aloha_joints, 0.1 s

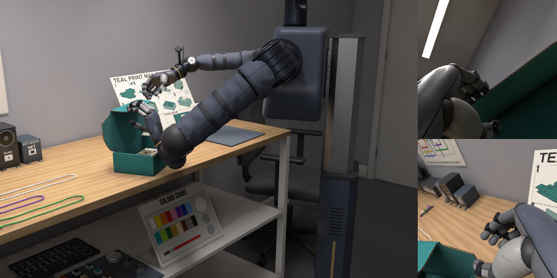R joints 66 61 -71 90 109 -30 33, 631 -215 1084, 4 82 -57, 100 -6 -1, 29, tips 15 25 124, 21 69 125, 4 69 125, -13 70 122, -27 72 109. L joints 51 22 -98 81 -89 -91 120, 592 41 1057, 98 -7 17, 18 8 -98, 34, tips 15 -25 124, 21 -74 124, 3 -73 124, -12 -74 121, -29 -70 109. Torso joints 766. Base. Camera -121 1450 1418, 28 -92 -28, -96 -29 -1
[0.886, 0.382, -1.711, 1.413, -1.546, -1.589, 2.089, 0.35, 0.015, -0.025, 0.124, 0.021, -0.074, 0.124, 0.003, -0.073, 0.124, -0.012, -0.074, 0.121, -0.029, -0.070, 0.109, 1.153, 1.062, -1.241, 1.576, 1.899, -0.522, 0.580, 0.31, 0.015, 0.025, 0.124, 0.021, 0.069, 0.125, 0.004, 0.069, 0.125, -0.013, 0.070, 0.122, -0.027, 0.072, 0.109, 0.766, 0.000, 0.000, 0.000]

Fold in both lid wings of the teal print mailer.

[0.879, 0.390, -1.710, 1.434, -1.538, -1.585, 2.079, 0.37, 0.015, -0.025, 0.124, 0.021, -0.076, 0.124, 0.004, -0.073, 0.124, -0.012, -0.071, 0.121, -0.027, -0.071, 0.110, 1.153, 1.061, -1.241, 1.576, 1.899, -0.522, 0.580, 0.30, 0.015, 0.025, 0.124, 0.021, 0.069, 0.125, 0.004, 0.069, 0.125, -0.013, 0.070, 0.122, -0.027, 0.072, 0.109, 0.766, 0.000, 0.000, 0.000]
